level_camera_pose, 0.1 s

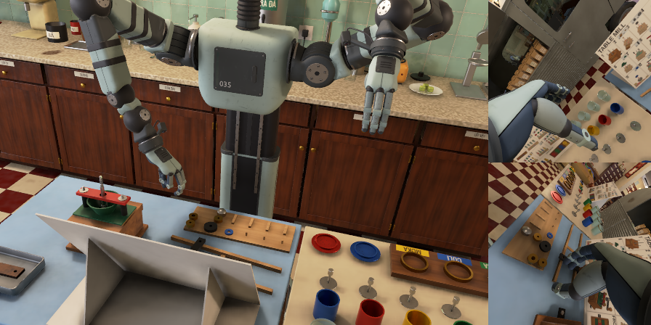R -160 648 954, 0 100 1, 82 0 -57, 35, tips 12 16 104, 20 63 105, 5 64 105, -8 34 55. L 261 331 762, 0 100 0, 25 0 97, 81, tips 13 10 103, 18 -89 104, 3 -89 105, -11 -90 102. Base. Camera 776, 3 51 86, 100 -6 0
R460662489500600501582500443035t500500500i500500500m500500500r500500500 L565583440500600500525500597081t500500500i500500500m500500500r500500500 B500500500

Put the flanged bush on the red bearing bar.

R470671491500600501593500463035t500499500i501500500m500499500
